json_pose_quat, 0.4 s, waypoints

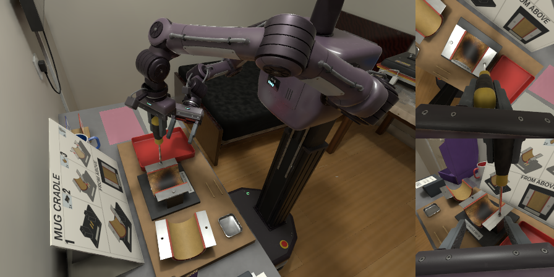R 442 -100 169, 59 66 -46, 74 -67 -1, 70. L 524 -69 255, 0 0 -100, 48 -88 0, 29. Base. Camera 666 485 735, -37 -64 -67, -90 44 8
{"right": {"position": [0.442, -0.100, 0.169], "rotation": [0.214, -0.782, -0.347, -0.472], "gripper": 0.070}, "left": {"position": [0.524, -0.069, 0.255], "rotation": [0.001, 0.969, 0.249, 0.001], "gripper": 0.029}, "base": [0.000, 0.000, 0.000]}

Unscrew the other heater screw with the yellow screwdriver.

{"right": {"position": [0.443, -0.100, 0.169]}, "left": {"position": [0.524, -0.070, 0.254], "rotation": [-0.001, 0.744, 0.668, -0.001], "gripper": 0.000}}
